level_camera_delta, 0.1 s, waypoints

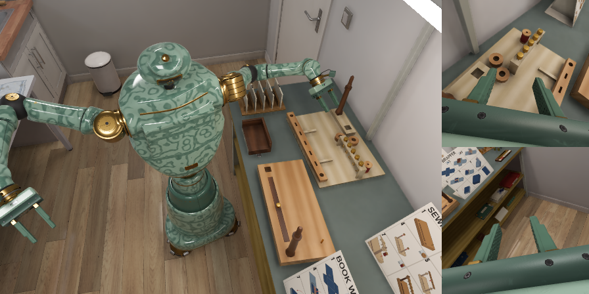R -542 780 325, 64 53 -56, -66 0 -75, 46. L 475 983 997, 48 60 -64, -80 -1 -60, 59. Base. Camera 1173, -3 79 62, 100 4 0

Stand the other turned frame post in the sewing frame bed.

R500499500500500500500 L540503592500480500500 B500500500
